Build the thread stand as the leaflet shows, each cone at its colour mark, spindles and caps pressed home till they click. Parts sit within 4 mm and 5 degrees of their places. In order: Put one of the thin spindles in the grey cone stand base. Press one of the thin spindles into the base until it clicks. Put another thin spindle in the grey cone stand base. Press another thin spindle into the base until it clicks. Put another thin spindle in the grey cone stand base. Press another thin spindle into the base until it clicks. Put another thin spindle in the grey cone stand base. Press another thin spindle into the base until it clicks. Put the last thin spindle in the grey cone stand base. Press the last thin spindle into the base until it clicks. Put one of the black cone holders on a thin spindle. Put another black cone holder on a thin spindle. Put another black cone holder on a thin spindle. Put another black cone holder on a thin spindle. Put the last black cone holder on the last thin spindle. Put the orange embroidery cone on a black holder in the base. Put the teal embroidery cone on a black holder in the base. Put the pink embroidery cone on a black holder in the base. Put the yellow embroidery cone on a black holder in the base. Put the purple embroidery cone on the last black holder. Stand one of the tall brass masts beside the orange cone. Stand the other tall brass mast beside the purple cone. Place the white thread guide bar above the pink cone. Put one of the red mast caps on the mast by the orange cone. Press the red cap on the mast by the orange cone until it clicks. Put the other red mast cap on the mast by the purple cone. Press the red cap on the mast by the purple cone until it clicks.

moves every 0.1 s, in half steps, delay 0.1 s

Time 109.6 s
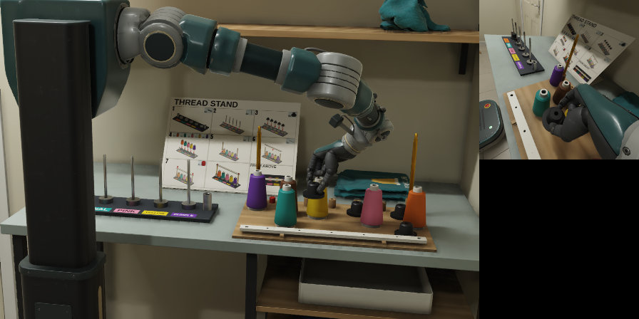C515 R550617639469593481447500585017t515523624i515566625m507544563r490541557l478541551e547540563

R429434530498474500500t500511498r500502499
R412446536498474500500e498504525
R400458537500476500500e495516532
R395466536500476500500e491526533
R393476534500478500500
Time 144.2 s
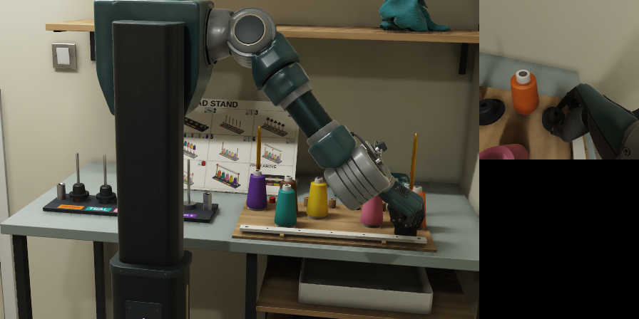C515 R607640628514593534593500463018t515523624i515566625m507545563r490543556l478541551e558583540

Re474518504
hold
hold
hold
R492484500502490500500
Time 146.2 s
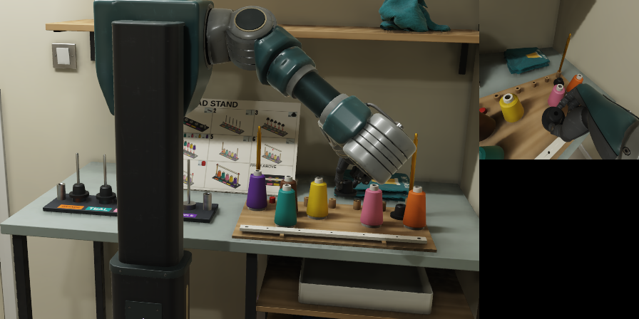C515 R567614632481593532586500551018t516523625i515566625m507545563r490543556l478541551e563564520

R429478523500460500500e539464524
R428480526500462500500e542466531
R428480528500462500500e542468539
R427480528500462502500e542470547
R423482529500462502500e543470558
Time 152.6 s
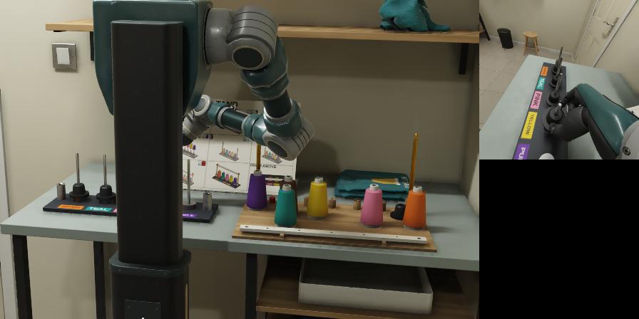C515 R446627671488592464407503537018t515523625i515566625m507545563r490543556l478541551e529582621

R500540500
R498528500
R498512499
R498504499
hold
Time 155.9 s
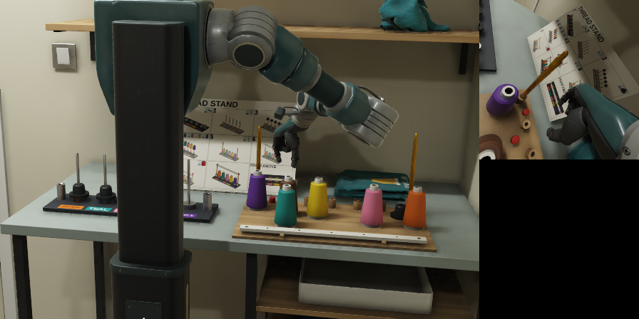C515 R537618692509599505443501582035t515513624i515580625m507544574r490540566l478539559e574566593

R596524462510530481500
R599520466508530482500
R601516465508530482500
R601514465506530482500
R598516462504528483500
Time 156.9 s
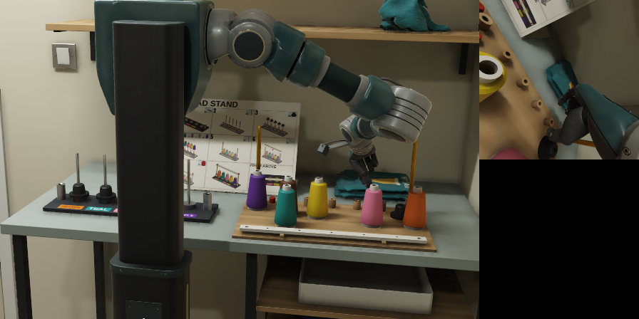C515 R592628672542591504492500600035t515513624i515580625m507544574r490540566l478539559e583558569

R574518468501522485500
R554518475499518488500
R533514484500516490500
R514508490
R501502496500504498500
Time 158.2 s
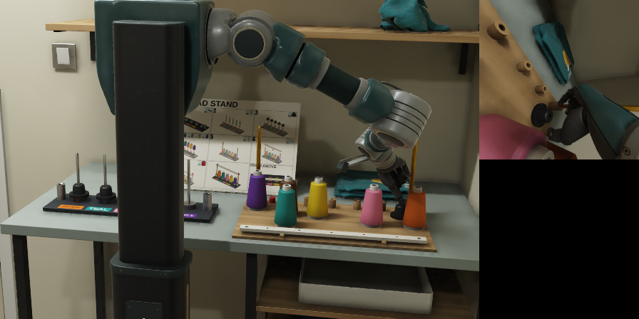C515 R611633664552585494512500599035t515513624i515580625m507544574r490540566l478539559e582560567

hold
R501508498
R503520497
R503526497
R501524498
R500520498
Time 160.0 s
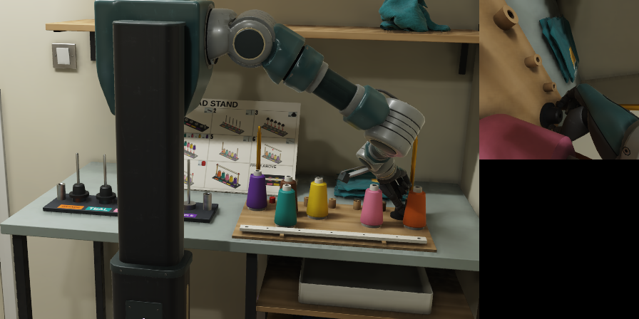C515 R612641664552585494512500599024t516519624i515572625m507544574r490540566l478539559e580564568

Rt500504500i500495500
Rt499504500i500495500
Rt499501500i500498500
Rt500506499i501495499m499500499r500500499l500500499
Rt501510497i501491497m500500497r500500497l501500497
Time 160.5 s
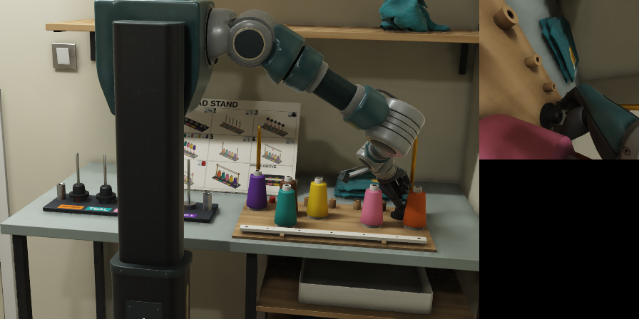C515 R612640664552585494512500599019t515523625i515568626m507544574r490540566l478539559e580564568

Rt501512497i501489497
Rt501512497i501488497m500500497r500500497
Rm500500497r500500497l501500498
Rm500500497l500500498
Rm500500497r500500497l500500498
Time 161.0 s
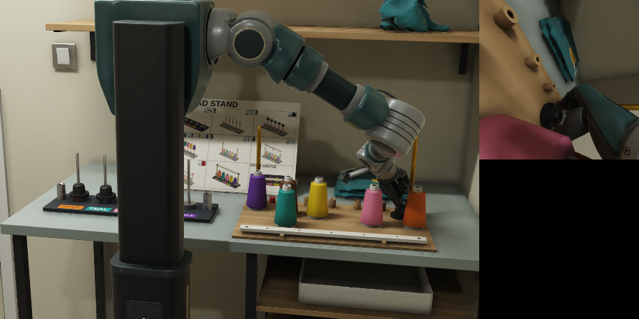C515 R612641664552585494512500599017t516524624i515567625m507544569r490540562l479539556e580564568

R497496497m500500497r500500497l500500498
R495484497
R489466498m500500497r500501498l500501498
R470448503
R448438506
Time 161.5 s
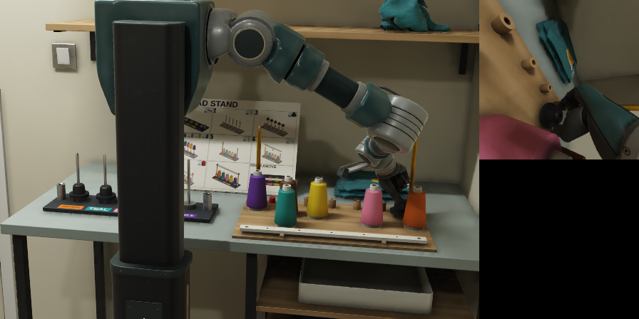C515 R611636664552585494512500599017t516524624i515567625m507544565r491540558l479540553e581562567

R427436505500502498500t500511498m500501498r499501499l500501499
R412438503500504498500
R404448492
R403460482500502500500r500501499l500501499
R409480464e500500492
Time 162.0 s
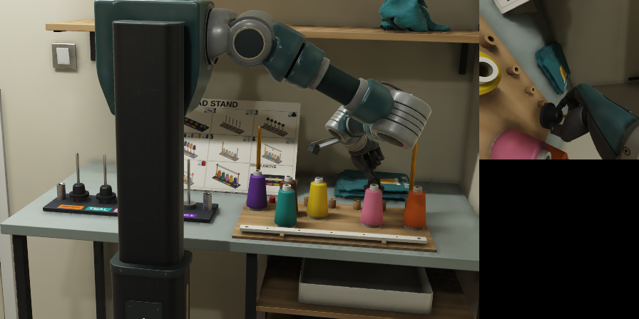C515 R592622665553584493514499599017t515524624i515567625m507545562r490541557l478541552e582560566

R418494452
R433512434
R446528421
R461546417498498500500
R472558420
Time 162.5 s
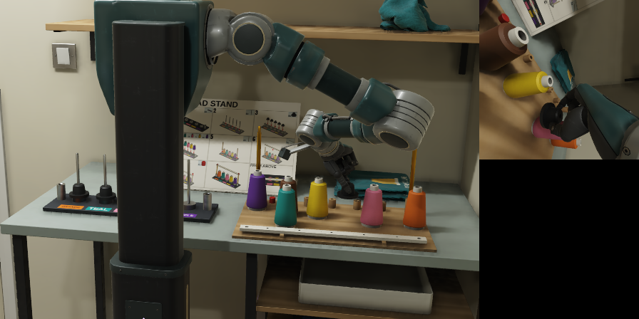C515 R571623649553585493514499599017t515524624i515567625m507545562r490542556l478542551e582559560

R483562438500498500500
R491560461500498500500
R495548481
R498534492
R498518499
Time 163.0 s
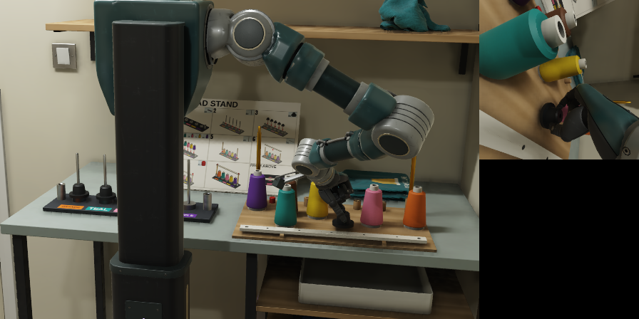C515 R568638637553585494512500599017t515524624i515567625m507545562r490542556l478542551e580561552

R498510499
R498506499
hold
hold
hold
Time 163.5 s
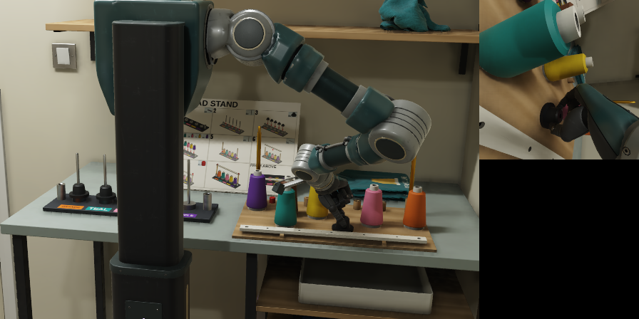C515 R568641637553585494512500599017t515524624i515567625m507545562r490542556l478542551e579563552

R498500500t500506499i501493499
R498502500t500501500i500499500
R498500499t500499500i500501500
R498498499t500498500i500501500
R500490498t500498500i500502500
R500482498t500497500i500503500
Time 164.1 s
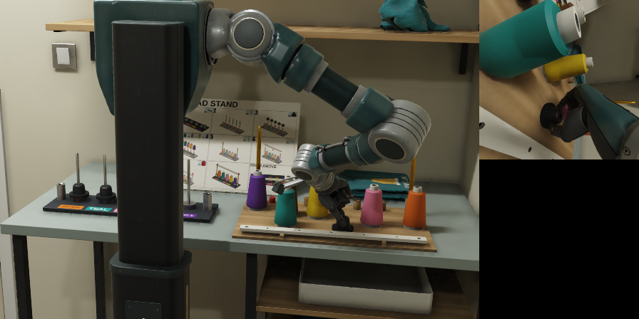C515 R568640637553585494512500599020t515522624i515569626m507545562r490542556l478542551e579563552

R500480498501508506500t500493500i500509500m500499504r500499502l500499501
R498480500503518512500t500488500i500513500m500499506r500498506l501498505
R500482502504524516500t500489500i500513500m500500506r500499506l500498504
R502484501505528519500m500500506l501498504e507488504
R502488500505530521500m500500506r500500502l501498503
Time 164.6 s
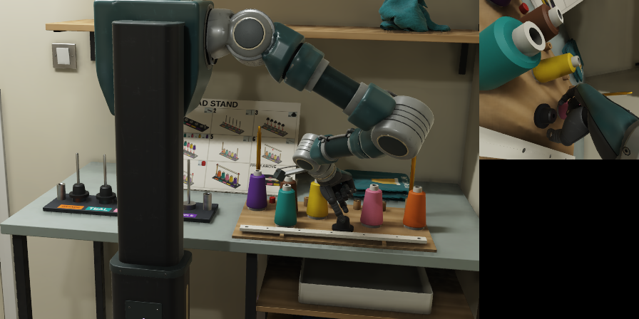C515 R569636637543589489525499597039t515510624i514584626m507544568r490540562l478540555e580561552

R502490500507530521500r500500502l501499503
R501492498509530520500r500500502
R501492498511530520500r500500502
R501494498511532518500r500500502l500500501
R501496498512532518500l500500501
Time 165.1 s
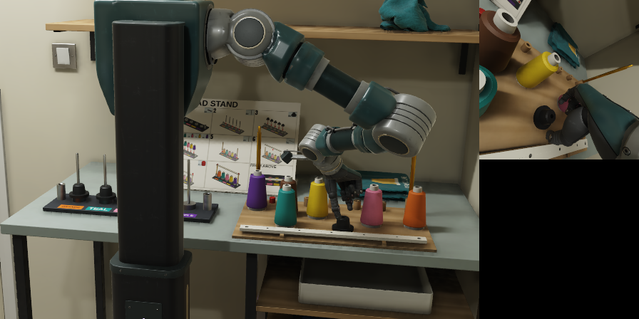C515 R569634637522597488551500586042t515508624i514585626m507544574r490540565l479539558e581560551

R501496498514530517500
R501496496514530517500
R501496496514532517500
R501498496516532515500
R499498496517530512500e487512479
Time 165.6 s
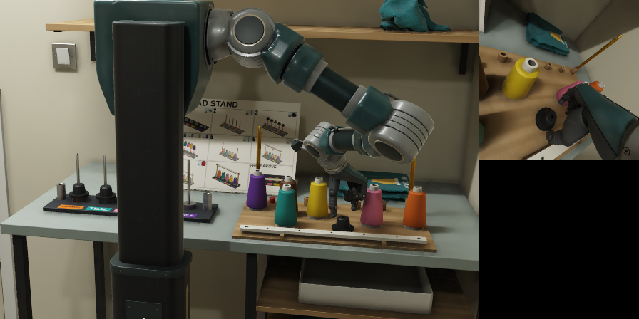C515 R569634637505600495572500569042t515508624i514585626m507544574r490540566l479539559e578562547

R499496494517530512500
R501496494517532512500
R501498494519532512500
R501498494521532509500
R501496496520530507500
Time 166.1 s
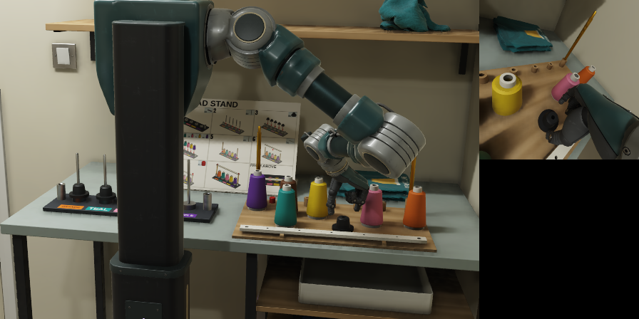C515 R569633637493599515590500543042t515508624i514585626m507544574r490540566l479539559e573567541

R501496496520530507500e467526475
R499500494522530505500
R499504494519528504500
R497506497515524503500
R498504500509514502500
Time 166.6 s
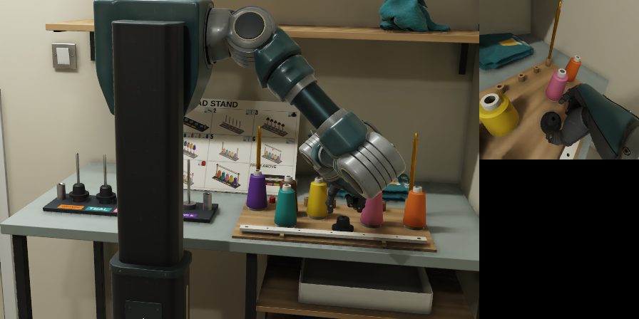C515 R569633636494594533598500520042t515508624i514585626m507544574r490540566l479539559e563575534

hold
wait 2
R498498499
hold
R498504499t500505500i501497500e506496499
R496516499e502500500
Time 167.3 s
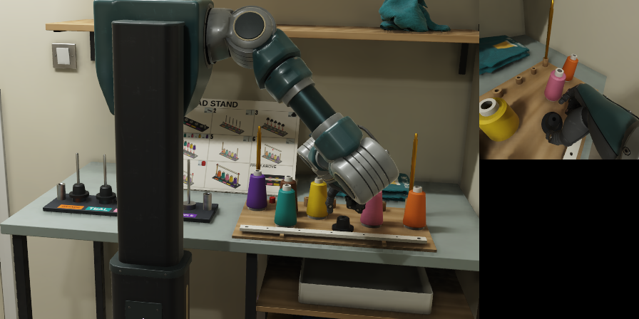C515 R569633636495593537599500514042t515508624i514585626m507544574r490540566l479539559e560578533

R495524497i500496500
R495526497t500504500i500496500
R496524499i500496500
R498522499t500503500i500495500
R500514498t500503500i500495500
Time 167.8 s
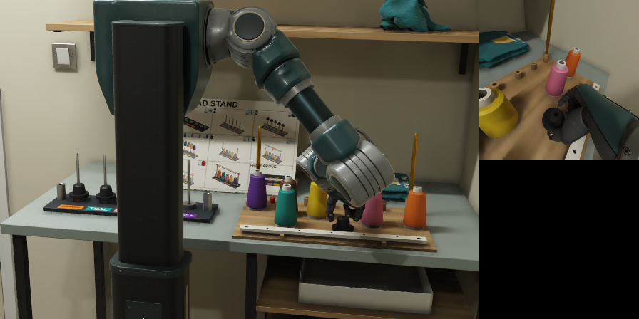C515 R569639636495593537599500514033t515515624i515580626m507544574r490540566l479539559e559579534

R498506499t500504500i500494500
Rt500504500i500494500
R498500500t500504500i500494500
Rt500504500i500494500
Rt500504500i500494500
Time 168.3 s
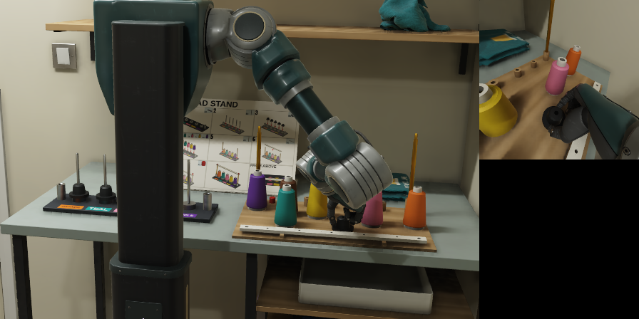C515 R569641636495593537599500514022t515520624i515570626m507544574r490540566l479539559e558580534

Rt500504500i500494500
Rt500501500i500498500
Rt500505499i500494498r500500499l500501500
Rt500510498i501490497m500500497r500500497l500501498
Rt501512497i502488496l501500497
Ri502489497m500500497r500500497l501501497
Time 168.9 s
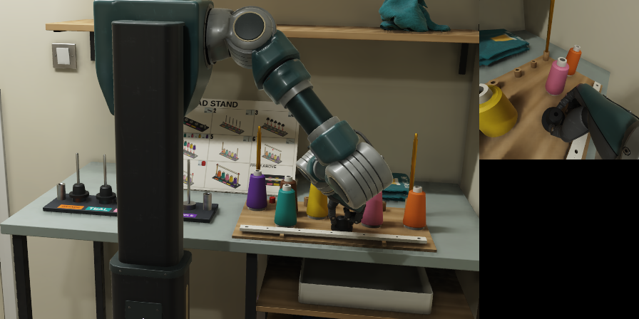C515 R569641636495593537599500514018t515522624i515566625m507544573r490540565l478539559e558580534

Rt501513497i502488497m500500497r500500497l501501498
Rm500500497r500500497l501500498
R500500500m500500497r500500497l500500498
hold
Rm500500497r500501497l500500498
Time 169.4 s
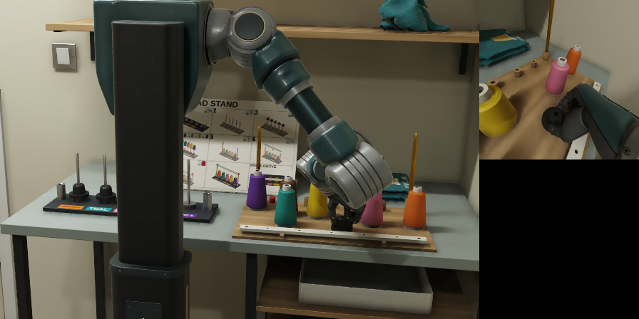C515 R569641636495593537599500514018t515523624i515566625m507544568r490540560l479540554e558580534

hold
R496496501m500500497r500501498l500501498
R494484501502494500500
R490466502502484500500m500501498r499501499e529468493
R481448505500476500500e542456494
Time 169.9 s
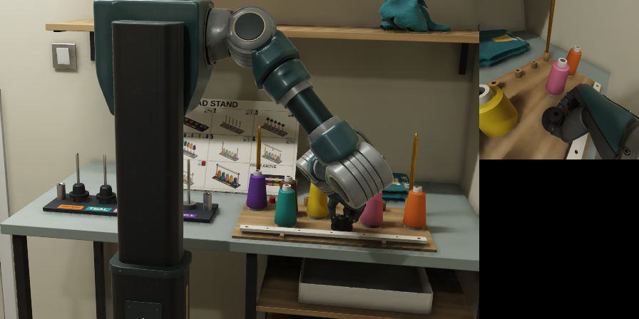C515 R569640636494593537599500516018t515523624i515566625m507544564r490541557l479541552e558580533

R467436510500470500500e545450497
R454426515500466500500r500501499l500501499e546448503
R443420520500464500500e548446513
R436424526500462500500e547450524
R435432528500460500500e543456533
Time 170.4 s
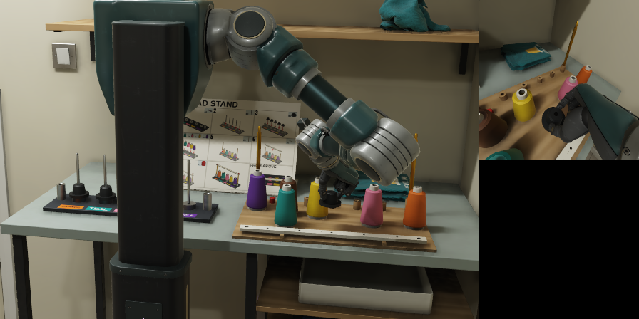C515 R559623639485593534591500542018t515523624i515566625m507545563r490543556l478542551e570567534

R433442531500460500500e538464540
R430450533500462500500e534472547
R426456534500462500500
R422462533500462500500
R417468532500462502500
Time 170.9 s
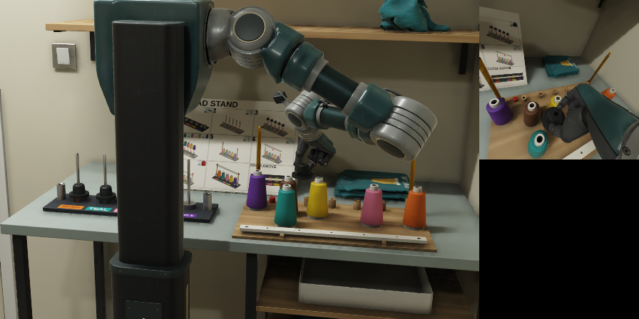C515 R541608647474593526571500571018t515523624i515566625m507545563r490543556l478542551e579560546

R415472531500460502500
R413478531500460500500
R411482530500462500500
R408484528500462502500
R407486525500462502500
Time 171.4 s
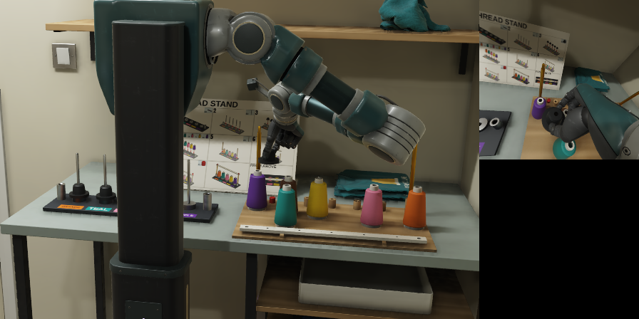C515 R519601656467593515542500591018t515523624i515566625m507545563r490543556l478542551e577568562

R409488522502462500500
R411488522502462500500
R410490520500462500500
R412492519500462500500
R415496516500462502500
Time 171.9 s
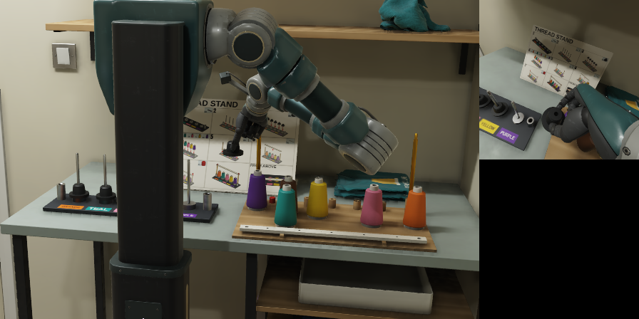C515 R495598662463593503508500600018t515523624i515566625m507545563r490543556l478542551e568578580

R419498515500462502500
R425502514500462500500
R430506515500462500500
R439510513500464502500
R449512510500466502500
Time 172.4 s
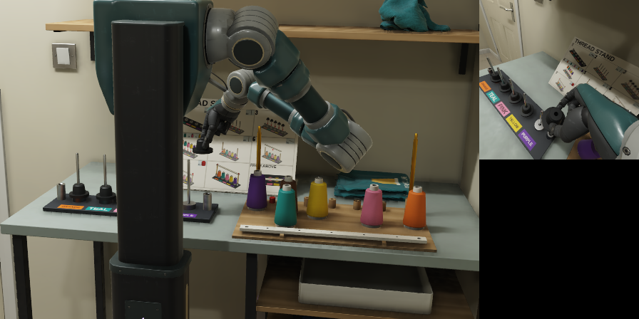C515 R475599666465593490473500596018t515523624i515566625m507545563r490543556l478542551e558581597

R463516507500470500500
R475516506502474500500
R486510501502484500500
hold
hold
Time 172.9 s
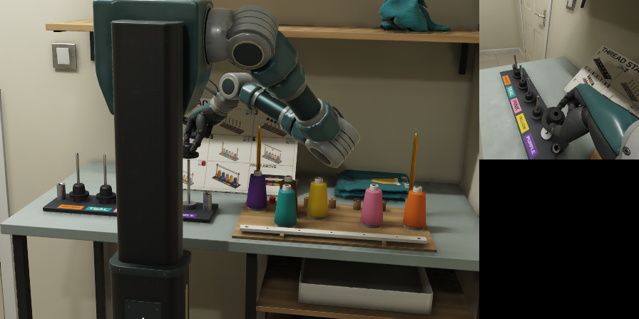C515 R466603668468593481449500586018t515523624i515566625m507545563r490543556l478542551e554581604

hold
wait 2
R500502498
R500506498
R500508498
R500508498
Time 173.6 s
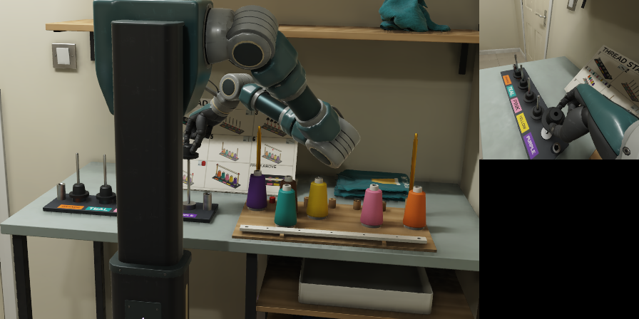C515 R466603668468593482449500586018t515523624i515566625m507545563r490543556l478542551e554581604

R498508499
R498506499
R498506499
R498506499
R498508499
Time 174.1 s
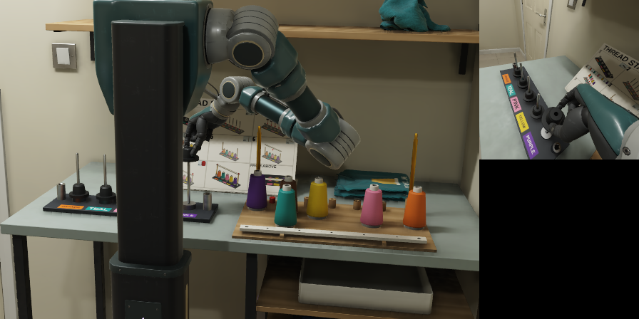C515 R467605668468593482449500586018t515523624i515566625m507545563r490543556l478542551e554581603

R497508497
R497506497
hold
hold
hold
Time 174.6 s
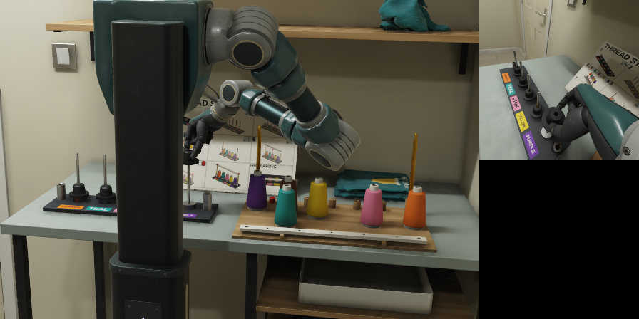C515 R466607668468593482449500586018t515523624i515566625m507545563r490543556l478542551e554582602

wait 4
R497518497
R498538499
R498558499
R498568499
R498574499500500500500
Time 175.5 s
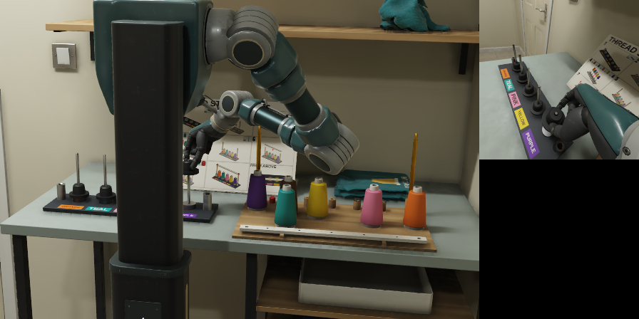C515 R466616668468593481449500586018t515523624i515566625m507545563r490543556l478542551e553584600

R498574499
R498568500
R500558500
R500542498
R498528499
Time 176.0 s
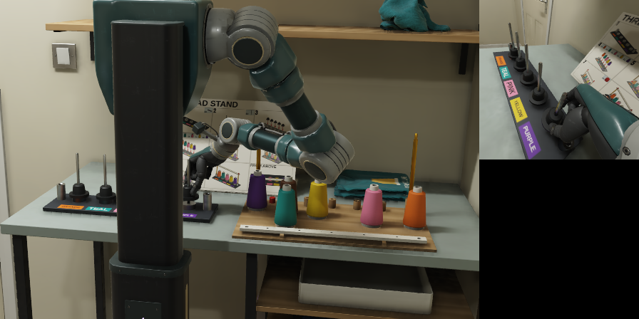C515 R467634668468593481449500586018t515523624i515566625m507545563r490543556l478542551e550588596

R498512499
hold
hold
R498500499t500506499i501494499
R498502499t500499500i500499500
R498500499i500501500
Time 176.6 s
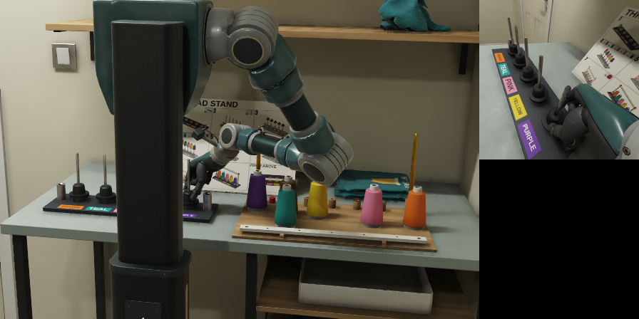C515 R467637668468593481449500586018t515523624i515566626m507545563r490543556l478542551e549589595

R500498498t500499500i500502500
R500490500t500498500i500502500
R504482501t500497500i500502500
R514468499t500492500i500510500m500499504r500500503l500499503
R527458493500502500500t500487500i500515500m500499506r500499504
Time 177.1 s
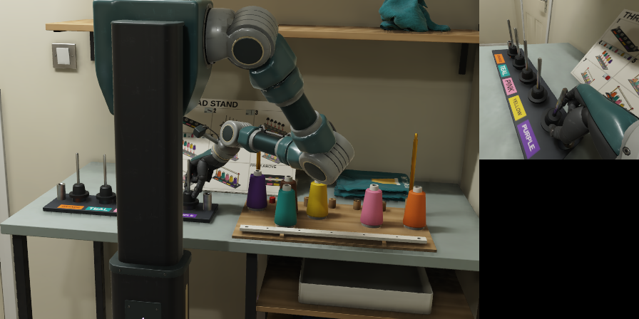C515 R468634668468593481449500586024t515519624i515569626m507545563r490543556l478542551e550588596

R551448488t500484500i500518499m499500506r500498507l501498506e552468487
R570442481499502502500i500513499m499500506l500499503e567456480
R583440478t500495500i500507500m500499505r500500503l500500503
R590446474500500500500m500499504r500500502l500500502
R592448474r500500502
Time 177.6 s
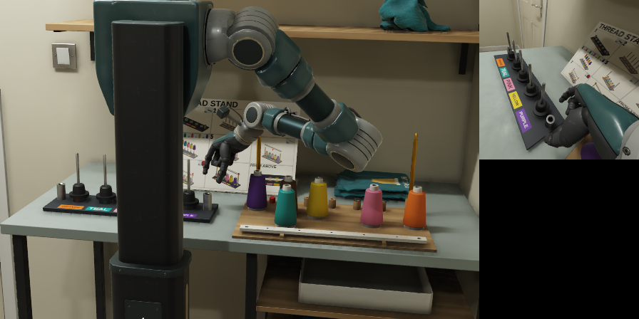C515 R485620664467593482451500587050t515503624i515590625m506544573r490541563l478540557e564579591

R593446475500498500500
R592444480r500500502l501500501
R591446484500496500500
R581452487
R568460490l500499501
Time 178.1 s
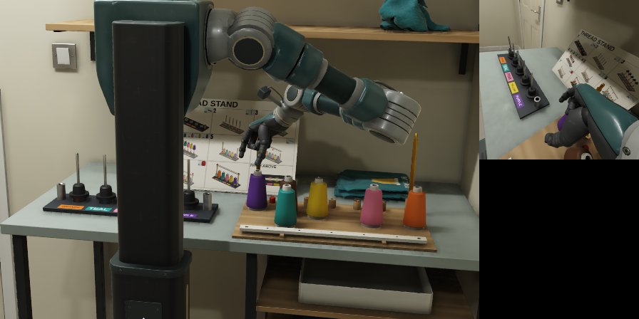C515 R510606659468593482449499586049t515503624i515590626m506543574r490541566l479540559e580561579

R547470491
R529480493500500498500
R512490497
R502496500
hold
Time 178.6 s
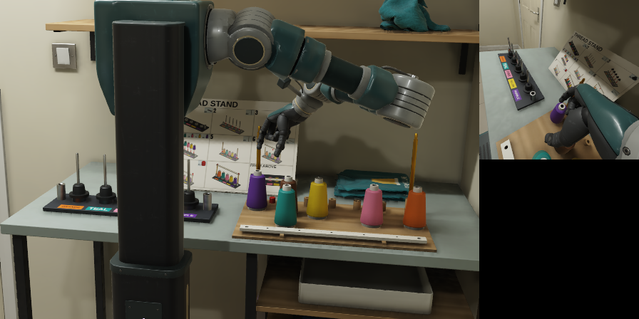C515 R520600658468593481449500586049t515503624i515590626m506543574r490541566l478539560e585552574

hold
B500501500
B500509500
B500522500
R491498498 B500537501
B500550501
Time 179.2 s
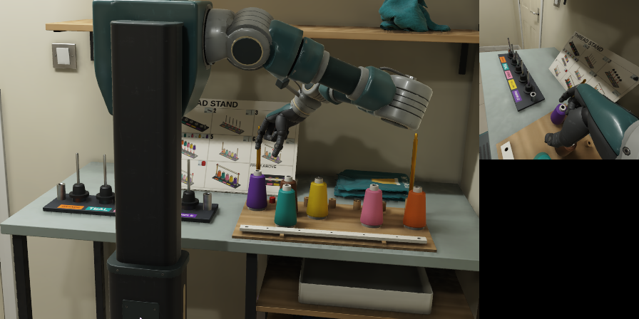C515 R517600658468593481449500586049t515503624i515590626m506543574r490541566l478539560e582552575

B500558501
B501560501
B501556501
B500548501
B500537500
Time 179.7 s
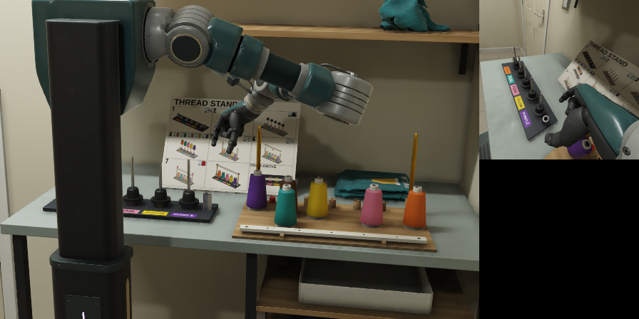C515 R486600662469593481449500586049t515503624i515590626m506543574r490541566l478539560e553552579

B500522500
hold
hold
hold
hold
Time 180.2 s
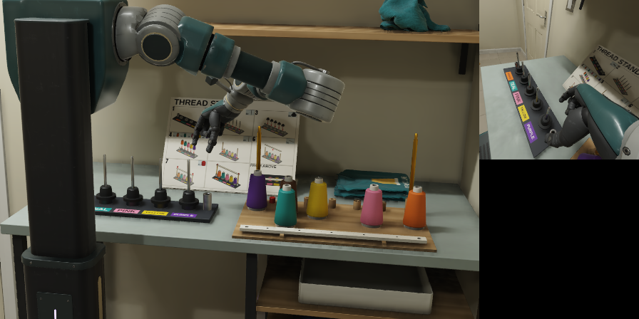C515 R476600663469593481449500586049t515503624i515590626m506543574r490541566l478539560e542551580

hold
hold
hold
hold
hold
